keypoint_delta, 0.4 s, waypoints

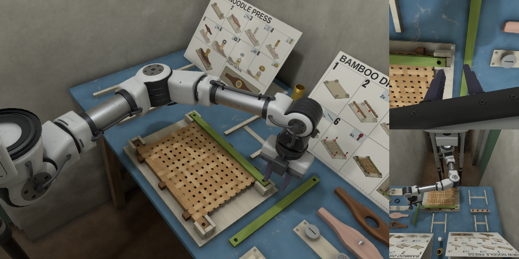R 251 652 476, 0 100 0, 81 0 -59, 36. Base. Camera 739, 5 71 70, 100 -7 0

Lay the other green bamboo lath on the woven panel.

R520528471513500510492499488 B500500500
